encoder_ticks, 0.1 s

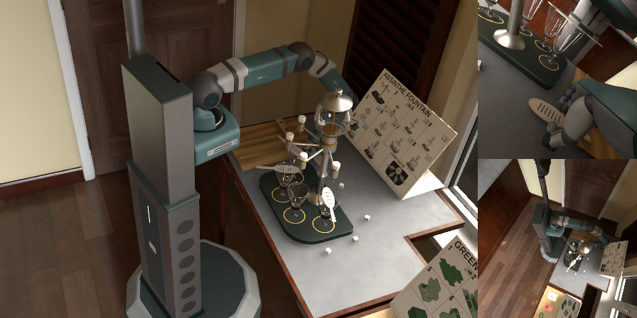R joints 7 80 62 76 -168, 526 -75 14, -3 -12 -99, -96 27 0, 27, tips 16 18 107, 16 76 108, 6 44 75. Torso joints 706. Base. Camera -677 -1142 1415, 45 58 -67, 81 -59 4
2122,2955,2753,2912,132,27,16,18,107,16,76,108,6,44,75,706,0,0,2048

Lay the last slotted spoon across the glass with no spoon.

2122,2968,2742,2907,132,27,16,18,106,16,76,108,6,44,75,706,0,0,2048
